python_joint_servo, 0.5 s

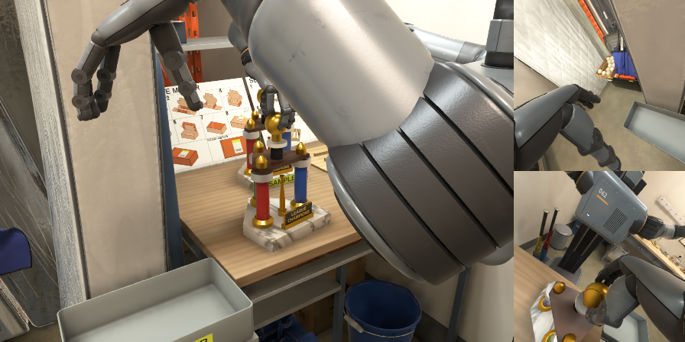R joints 98 29 -65 71 135 -109 -96, 491 39 271, 0 0 -100, -98 17 0, 48, tips 17 14 123, 26 79 124, 6 79 124, -13 40 64. L joints 100 147 -60 123 -83 100 -132, 291 442 408, 0 -1 -100, -64 -77 1, 96, tips 17 13 122, 29 -106 123, 6 -107 125, -18 -107 121. Torso joints 603. Base. Camera -162 645 509, 71 -59 -38, -65 -76 -3
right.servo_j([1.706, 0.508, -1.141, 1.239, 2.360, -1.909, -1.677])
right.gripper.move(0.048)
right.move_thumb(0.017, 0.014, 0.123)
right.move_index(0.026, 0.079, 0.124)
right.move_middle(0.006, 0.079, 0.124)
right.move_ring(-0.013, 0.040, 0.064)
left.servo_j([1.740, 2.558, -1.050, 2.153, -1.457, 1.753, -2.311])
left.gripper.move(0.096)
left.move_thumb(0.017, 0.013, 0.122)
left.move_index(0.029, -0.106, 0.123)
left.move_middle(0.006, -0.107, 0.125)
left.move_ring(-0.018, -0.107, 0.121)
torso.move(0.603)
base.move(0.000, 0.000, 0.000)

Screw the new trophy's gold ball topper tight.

right.servo_j([1.696, 0.878, -1.236, 1.685, 2.332, -1.245, -0.887])
right.gripper.move(0.034)
right.move_thumb(0.017, 0.022, 0.123)
right.move_index(0.027, 0.075, 0.124)
right.move_middle(0.006, 0.076, 0.124)
right.move_ring(-0.013, 0.041, 0.060)
left.servo_j([1.739, 2.556, -1.050, 2.149, -1.458, 1.752, -2.313])
torso.move(0.602)
